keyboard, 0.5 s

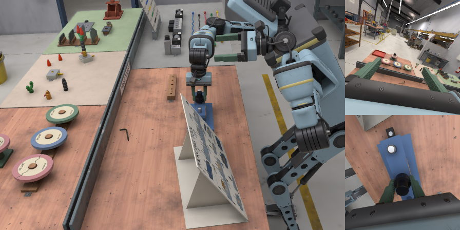R 66 884 1509, 0 100 0, -99 0 11, 39. L 120 501 1173, -99 7 16, 14 -16 98, 110. Base. Camera 1013, -4 54 84, 100 7 0

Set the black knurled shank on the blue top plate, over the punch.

R> e60 x12
